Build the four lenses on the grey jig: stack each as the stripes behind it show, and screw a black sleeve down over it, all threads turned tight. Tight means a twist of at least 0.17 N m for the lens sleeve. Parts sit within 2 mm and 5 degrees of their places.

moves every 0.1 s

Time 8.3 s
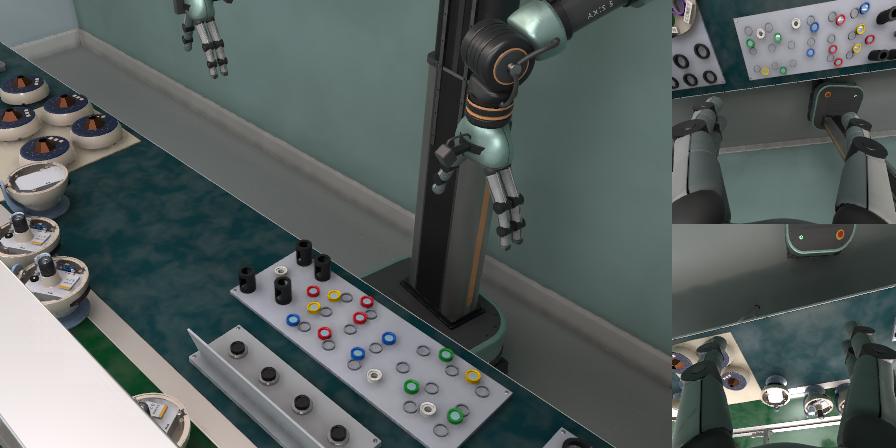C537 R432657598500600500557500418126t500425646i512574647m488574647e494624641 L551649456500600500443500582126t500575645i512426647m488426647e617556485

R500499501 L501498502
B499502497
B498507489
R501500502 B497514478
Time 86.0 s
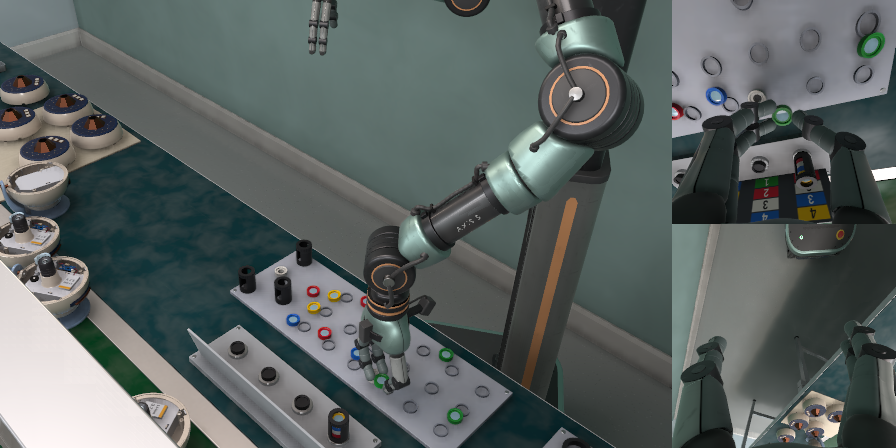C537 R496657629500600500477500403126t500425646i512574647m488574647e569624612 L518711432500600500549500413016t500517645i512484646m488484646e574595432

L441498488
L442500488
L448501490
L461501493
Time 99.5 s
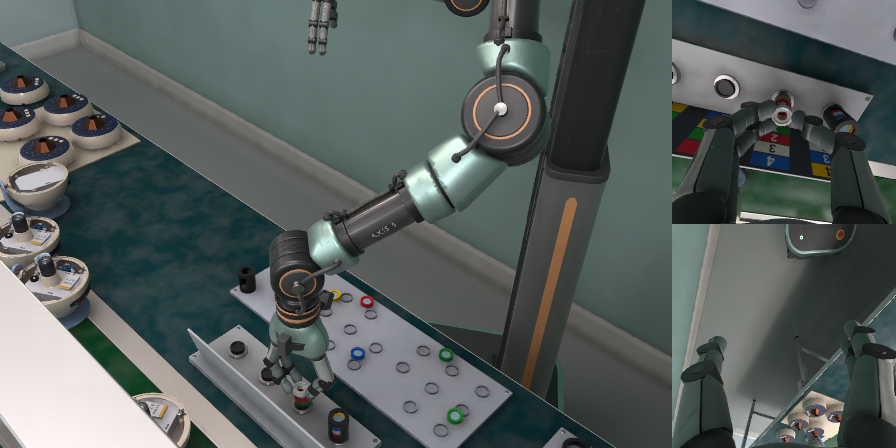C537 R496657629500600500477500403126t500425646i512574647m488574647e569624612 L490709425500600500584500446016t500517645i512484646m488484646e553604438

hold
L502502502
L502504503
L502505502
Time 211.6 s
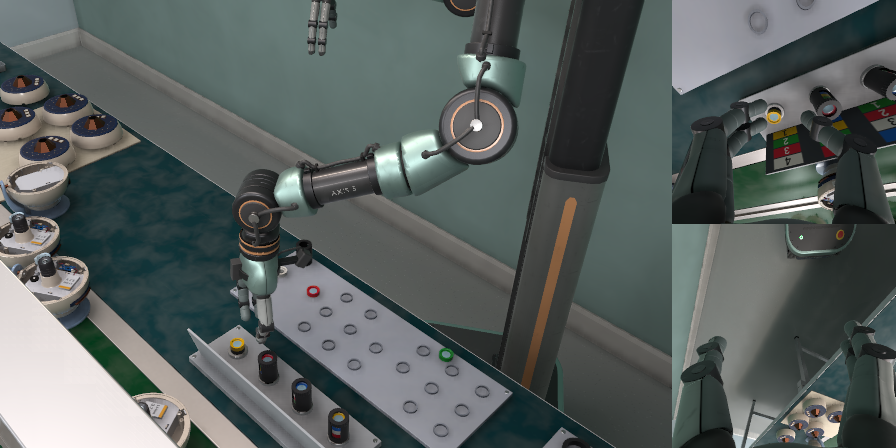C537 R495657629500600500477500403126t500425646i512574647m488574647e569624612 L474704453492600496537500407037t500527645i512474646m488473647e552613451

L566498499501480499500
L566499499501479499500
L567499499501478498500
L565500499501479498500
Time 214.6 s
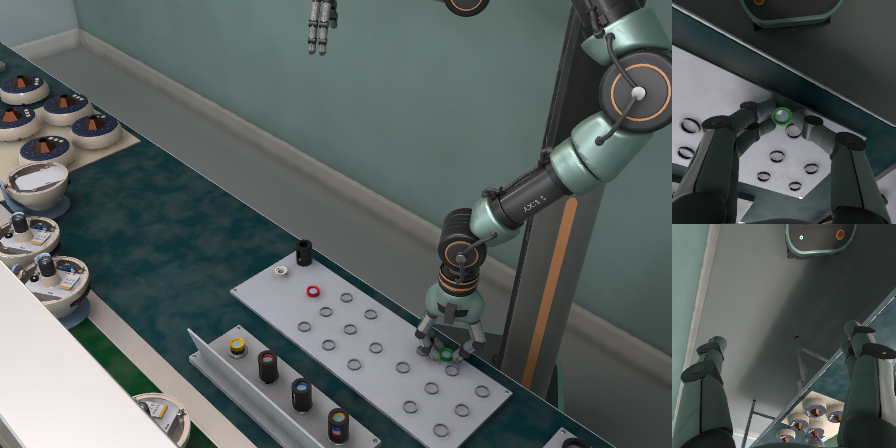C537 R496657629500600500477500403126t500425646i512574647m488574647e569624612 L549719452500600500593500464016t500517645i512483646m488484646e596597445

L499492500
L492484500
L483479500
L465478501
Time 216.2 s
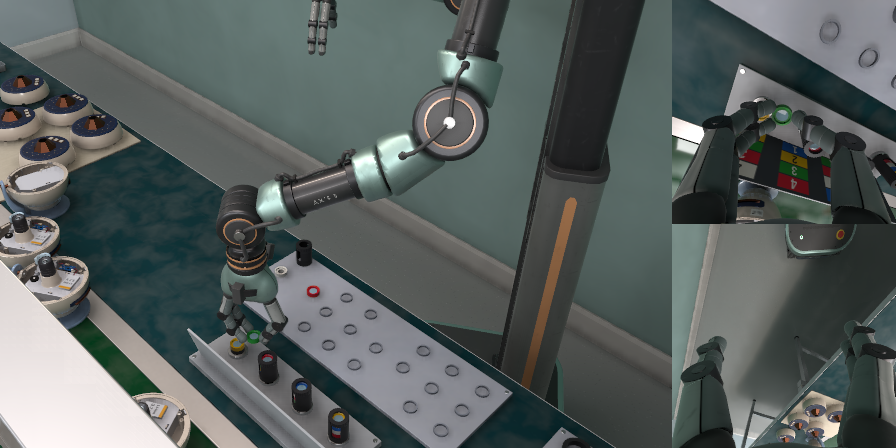C537 R495657629500600500477500403126t500425646i512574647m488574647e569624612 L467710453501600500593499464016t500517645i512483646m488484646e541615457

L473503502
L489501501
hold
L502499500
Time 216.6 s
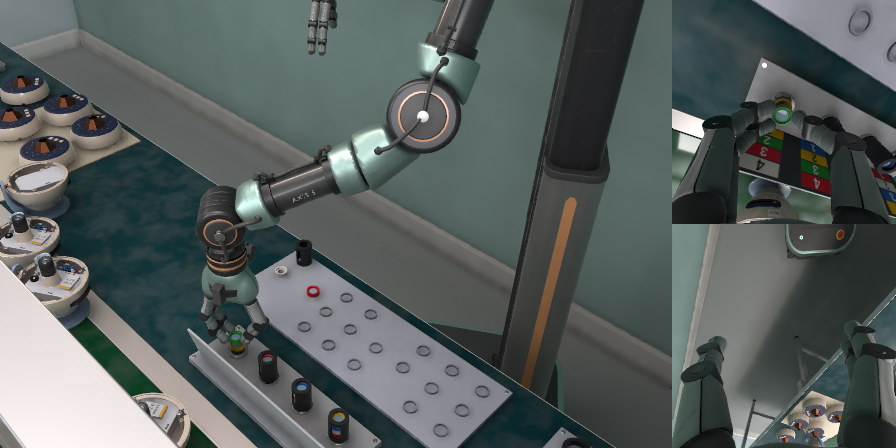C537 R496657629500600500477500403126t500425646i512574647m488574647e569624612 L463711453500600500593500464016t500517645i512483646m488484646e532615461

hold
hold
hold
L501501501
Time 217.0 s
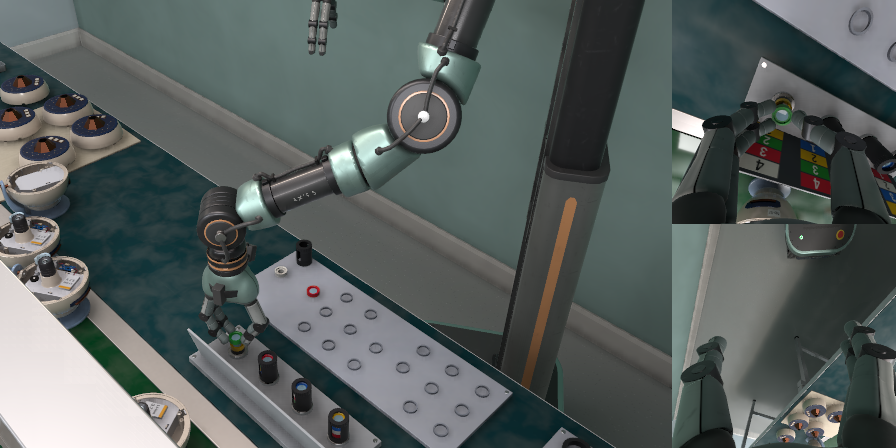C537 R495657629500600500477500403126t500425646i512574647m488574647e569624612 L463711453500600500593500464016t500517645i512483646m488484646e532615461

L502503501
L502504501
L501504500
hold
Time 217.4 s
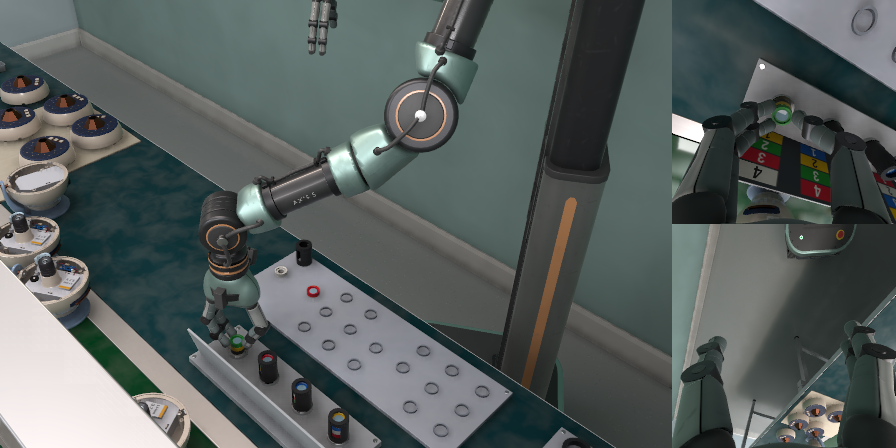C537 R496657629500600500477500403126t500425646i512574647m488574647e569624612 L463713453500600500593500464016t500517645i512483646m488484646e531615462

L501500500
L501500501
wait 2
L501499500
Lt500499500m500501500
L501499500500499500500i500501500
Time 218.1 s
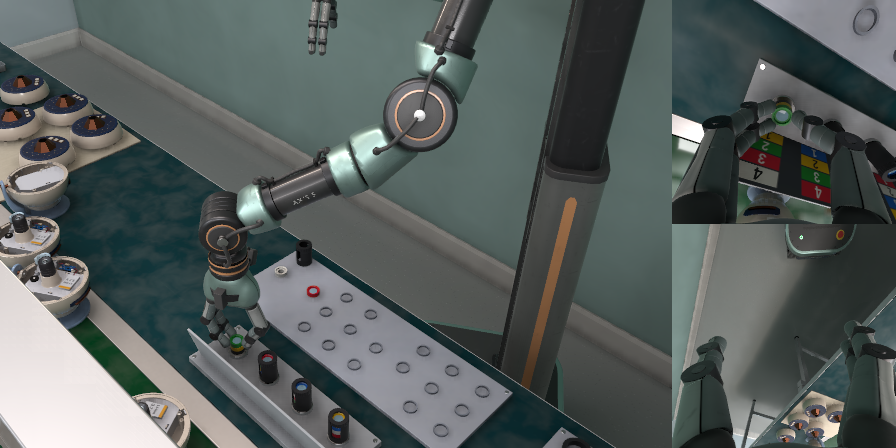C537 R496657629500600500477500403126t500425646i512574647m488574647e569624612 L463713454500600500593500464016t500517645i512483646m488484646e531615463

L501499500500498500500t500501500i500499500m500499500
Lt500502500i500497500m500498500
Lt500504500i500496500m500496500
Lt500505500i500495500m500495500
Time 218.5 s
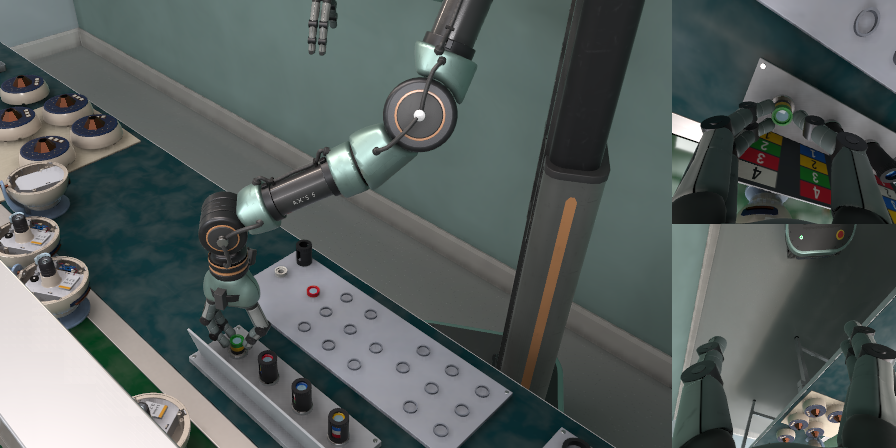C537 R496657629500600500477500403126t500425646i512574647m488574647e569624612 L463713453500600500594500466020t500519645i512481646m488482646e531615463

L501497500t500508500i500492500m500492500
L501494500
L502491501t500505500m500495500
L506487507
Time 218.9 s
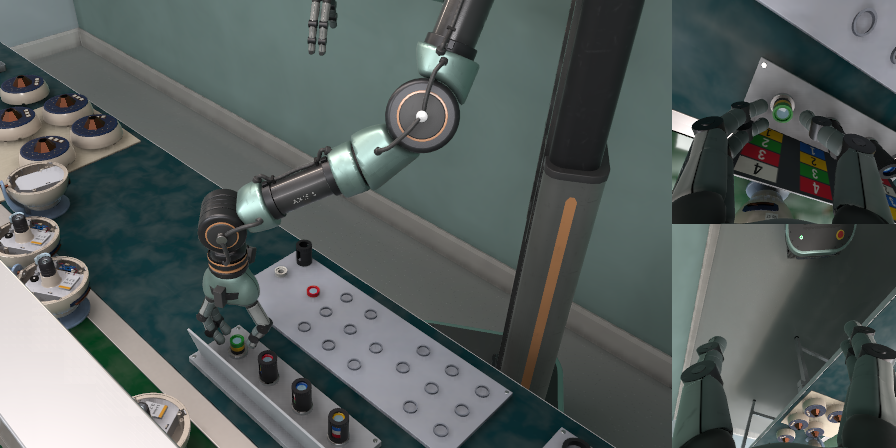C537 R495657629500600500477500403126t500425646i512574647m488574647e569624612 L463712453500600500594500466035t500527645i512474646m488475646e532615462

L514484515
L525487529
L535493540
L541501548500501500500
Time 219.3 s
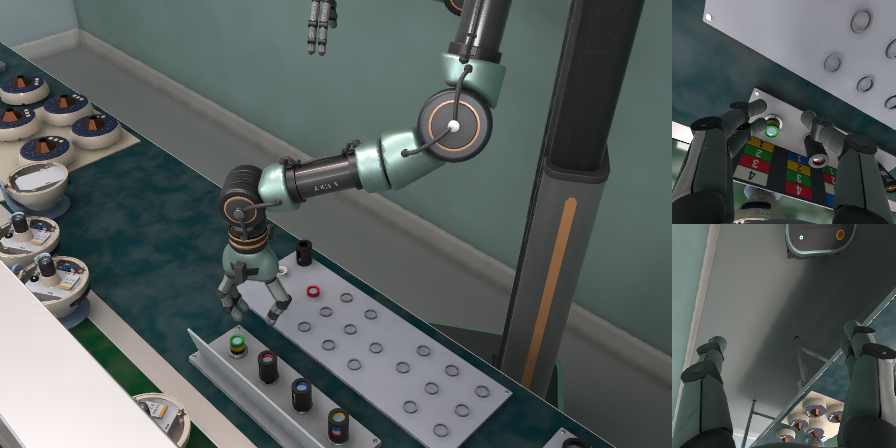C537 R495657629500600500477500403126t500425646i512574647m488574647e569624612 L472707464500600500594500466037t500528645i512473646m488474646e545618461

L541506548
L541514548
L538518544
L529516535
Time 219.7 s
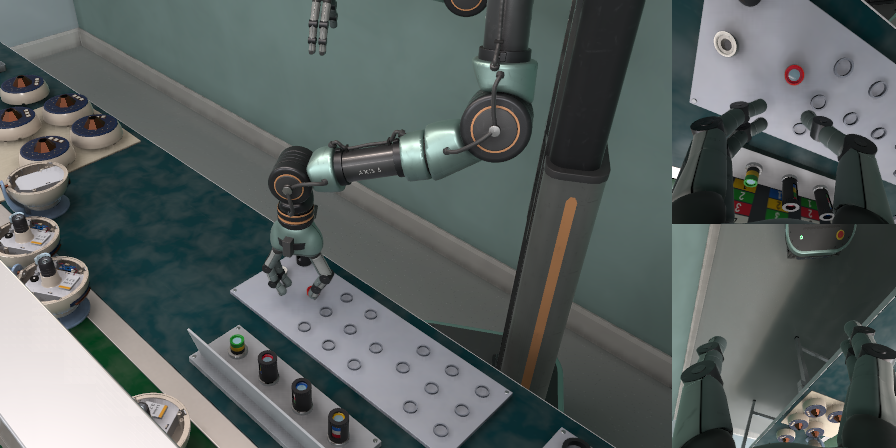C537 R496657629500600500477500403126t500425646i512574647m488574647e569624612 L488712484500600500594500465037t500528645i512473646m488474646e560622472

L518509521500501500500
L509504510
L504502503
hold
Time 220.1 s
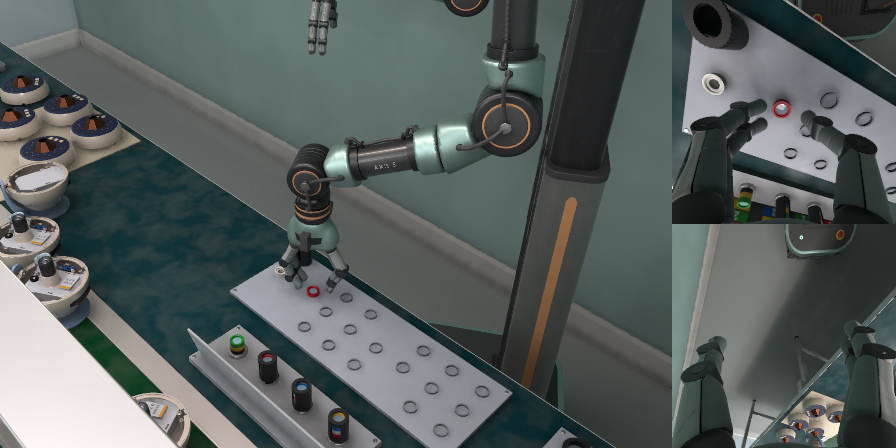C537 R496657629500600500477500403126t500425646i512574647m488574647e569624612 L493715490500600499593499464037t500528645i512473646m488474646e564623477

hold
hold
hold
L500505500t500497500i500504500m500504500
L500511500t500489500i500512500m500511500
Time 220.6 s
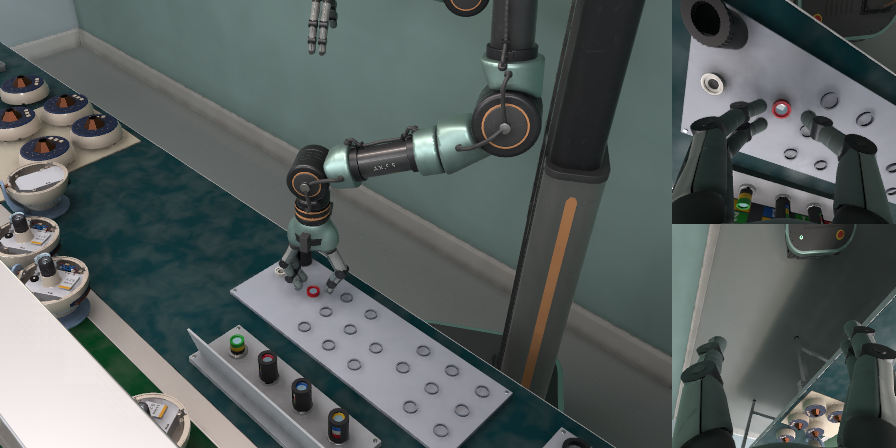C537 R496657629500600500477500403126t500425646i512574647m488574647e569624612 L493716490500600499593499464036t500527645i512474646m488474646e563623477

L501511500m500511500
L501506500t500499500i500501500m500501500
L501502500t500498499i500502499m500502499
Lt500498500i500501500m500501500
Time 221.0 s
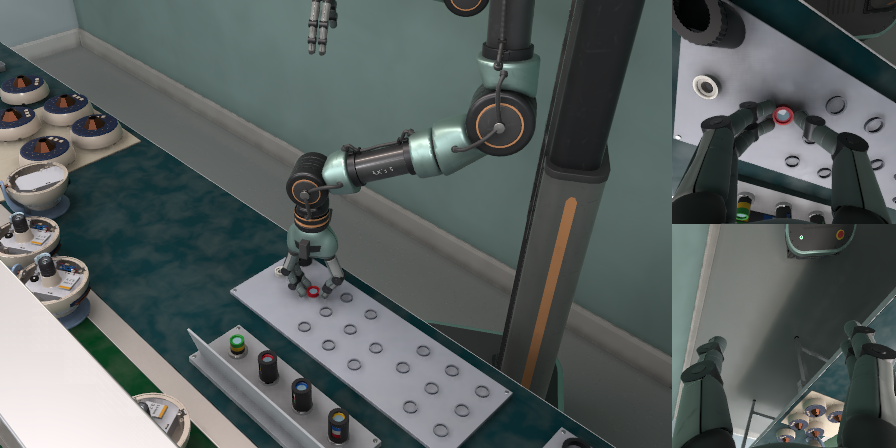C537 R496657629500600500477500403126t500425646i512574647m488574647e569624612 L493719490500600500593500464020t500520645i512482646m488482646e562624478

L502501500t500497500
Lm500502500
hold
L502500500
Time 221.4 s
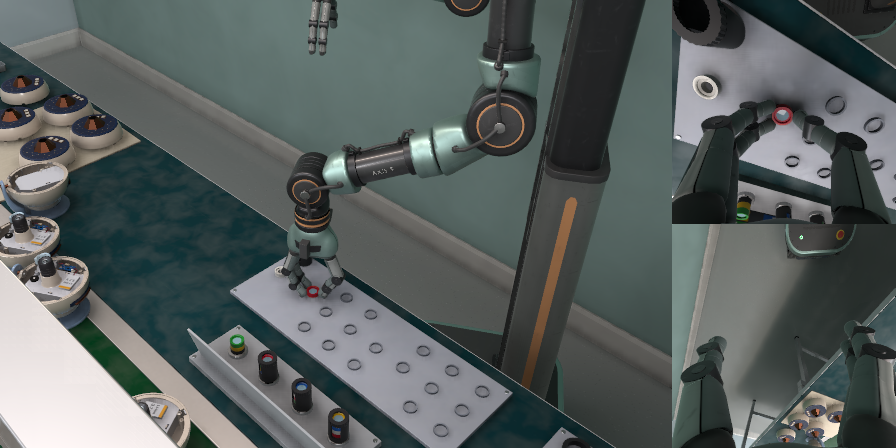C537 R496657629500600500477500403126t500425646i512574647m488574647e569624612 L493719490500600500593500464018t500518645i512483646m488483646e562624478

L502497500
L501492499
L495484493i500502500
L488478485
